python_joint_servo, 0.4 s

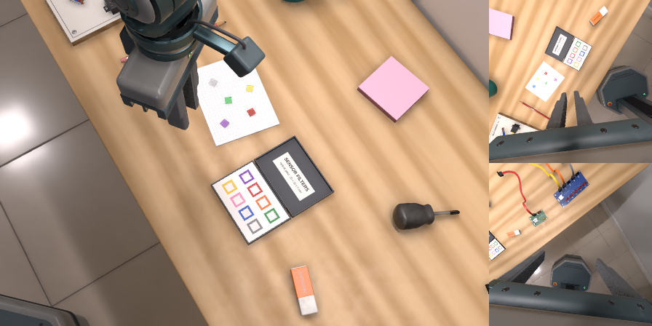R joints 106 0 -76 72 -79 108 -105, 595 95 1041, 0 0 -100, 0 -100 0, 128. L joints -1 99 17 116 106 -101 19, 409 533 954, -1 -1 -100, -16 -99 1, 18. Torso joints 555. Camera 540 273 1561, -7 33 -94, 97 23 1
right.servo_j([1.844, 0.001, -1.327, 1.254, -1.378, 1.880, -1.825])
right.gripper.move(0.128)
left.servo_j([-0.013, 1.722, 0.301, 2.018, 1.843, -1.758, 0.339])
left.gripper.move(0.018)
torso.move(0.555)

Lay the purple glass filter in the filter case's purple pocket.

right.servo_j([1.844, 0.002, -1.327, 1.257, -1.377, 1.880, -1.823])
left.servo_j([-0.203, 1.745, 0.271, 1.887, 1.751, -1.578, 0.015])
